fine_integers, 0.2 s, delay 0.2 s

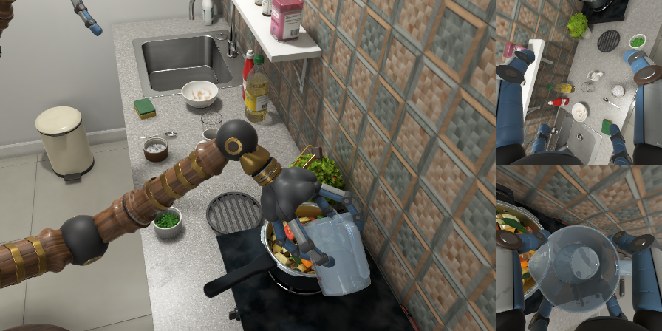R 927 -200 1168, 57 -56 -61, -51 -82 26, 126, tips 0 -79 178, 67 3 179, 0 67 179, -64 2 179. L 579 545 1367, 65 -31 -69, -51 -85 -11, 195, tips 0 110 179, 110 0 179, 0 -110 179, -110 0 179. Camera 589 -645 1876, 23 68 -69, 96 -28 4
92677,-19990,116797,24025,-5307,10349,12573,0,-7858,17834,6682,280,17856,12,6675,17903,-6423,188,17854,57864,54546,136733,26721,-8133,11767,19540,0,10979,17881,10986,2,17877,1,-10986,17877,-10986,1,17877

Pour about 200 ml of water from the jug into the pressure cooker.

92530,-19268,115919,22490,-4334,10602,11113,0,-5483,17645,2826,17,16790,-108,2610,16702,-2527,874,16657,57843,54541,136740,26723,-8142,11787,19540,0,10979,17881,10987,2,17877,1,-10987,17877,-10987,1,17877
